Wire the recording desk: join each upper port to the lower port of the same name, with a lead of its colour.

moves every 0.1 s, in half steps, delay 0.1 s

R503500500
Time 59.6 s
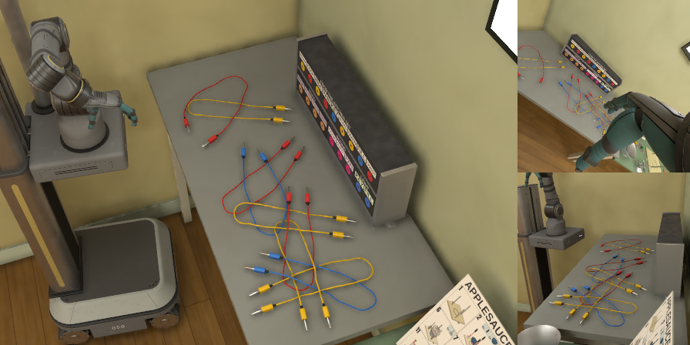C550 R409785523500600500598500518081t513490603i518589604m503590605e364769584

R503502500
R503512500e500512500
R503524500e500526500
R501540502e500542500
R501554502e500552503
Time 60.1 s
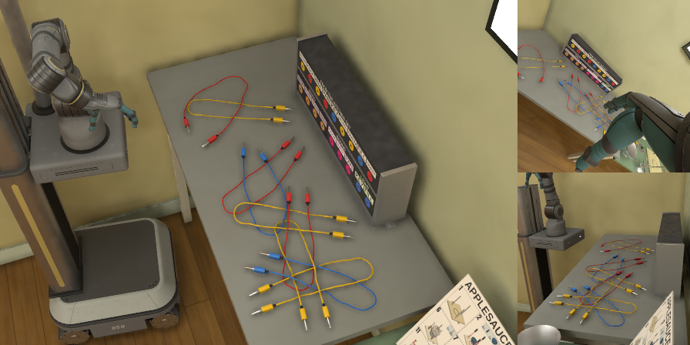C550 R409787523500600500598500519081t513490603i518589604m503590605e364770585

R501568502e500556506
R503572500e500558506
R503568500e500558503
R502562499e500558500
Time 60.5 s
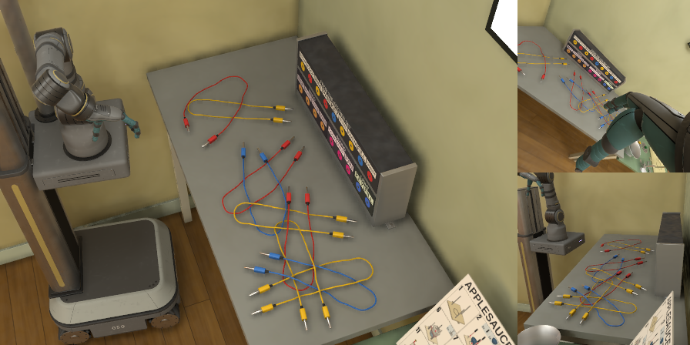C550 R409797523500600500598500519081t513490603i518589604m503590605e364778585

R502556499e500558500
R503554500e500558497
R503554500e500558497
R501558502e500558500
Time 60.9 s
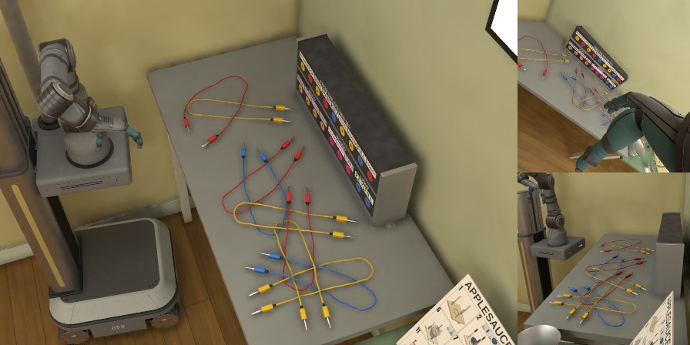C550 R409806523500600500598500519081t513490603i518589604m503590605e364787585

R501560502e500558500
R501560502e500560500
R503560500e500560500
R502558499e502560499
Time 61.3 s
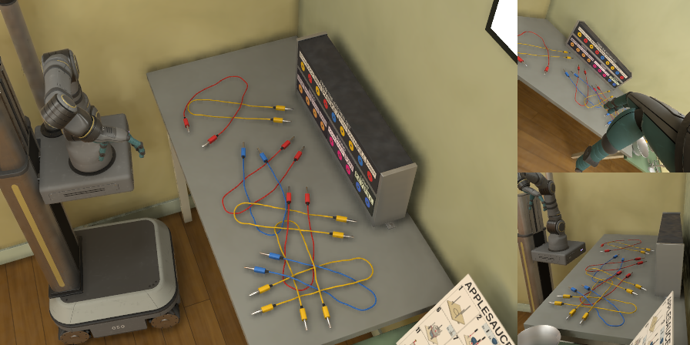C550 R409815523500600500598500519081t513490603i518589604m503590605e364796585

R502558499e500560500
R503558500e500560500
R503558500e500560500
R501552502e500560497
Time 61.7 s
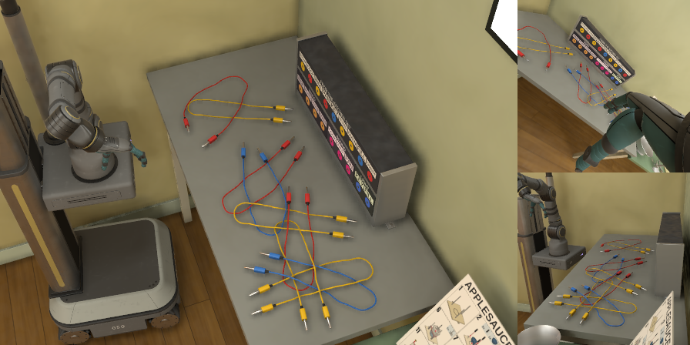C550 R409824523500600500598500519081t513490603i518589604m503590605e364805585

R500542500e500556494
R500526500e500540494
hold
hold
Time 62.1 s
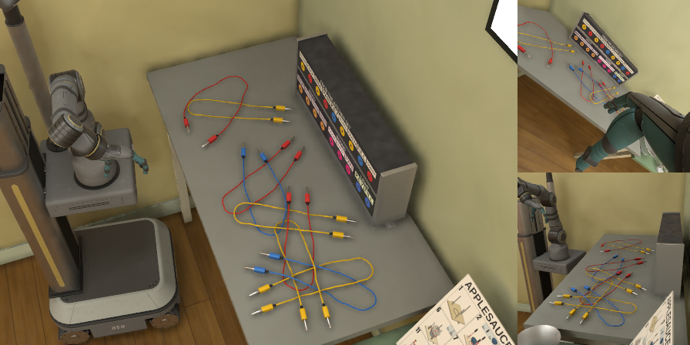C550 R409830523500600500598500519081t513490603i518589604m503590605e364814585

R503502500
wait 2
B500499500
B503494502
B508484506
